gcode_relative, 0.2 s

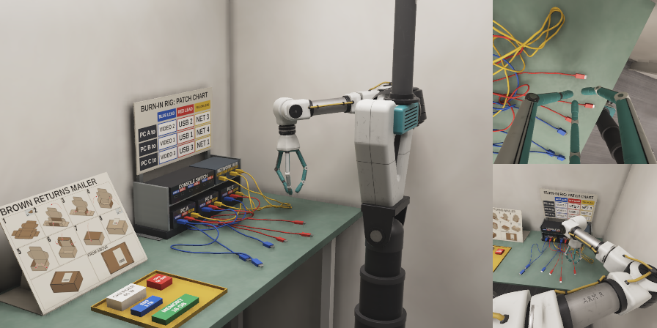R 466 -365 129, -9 1 -100, -98 18 9, 19, tips 0 -11 199, 19 11 199, -13 8 200. Base. Camera -510 1583 781, 50 -83 -25, -86 -51 0

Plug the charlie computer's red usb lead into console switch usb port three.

G91 G1 X-14.8 Y-1.1 Z-25.1 A0.2 B-1.5 C15.2 S18.8
